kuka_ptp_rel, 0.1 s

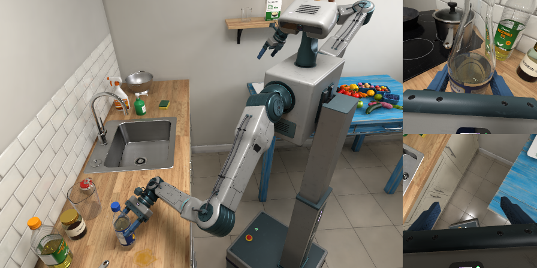R joints 11 112 138 92 -60 -117, 437 -376 459, 50 3 -87, -17 -98 -13, 110. L joints -22 58 97 -13 -89 109, 348 763 123, 1 94 -35, 100 -1 0, 65. Torso joints 938. Camera -320 962 1008, 57 -57 -59, -73 -68 -5

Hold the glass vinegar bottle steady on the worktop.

R: PTP_REL {A1 0.19, A2 -2.35, A3 -0.44, A4 -0.34, A5 -0.47, A6 0.51}
L: PTP_REL {A1 0.53, A2 -1.54, A3 1.56, A4 -1.88, A5 0.67, A6 -2.12}
L: GRIP(55.4)
